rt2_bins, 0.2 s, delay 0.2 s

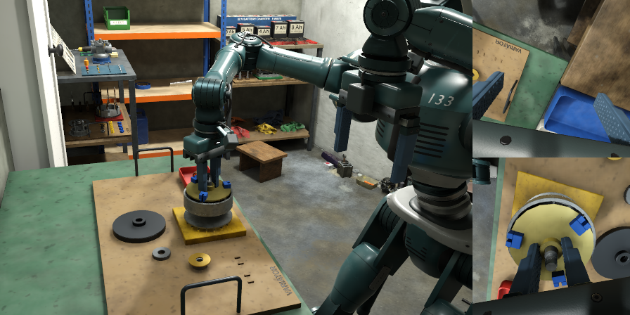R 482 -212 121, 0 0 -100, 95 32 0, 25. L 402 165 325, 1 0 -100, 0 100 0, 110. Base. Camera 884 618 599, -45 -79 -41, -88 48 4

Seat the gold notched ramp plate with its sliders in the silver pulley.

0 128 128 127 128 128 128 255 128 128 128 128 128 128 0 128 128 128
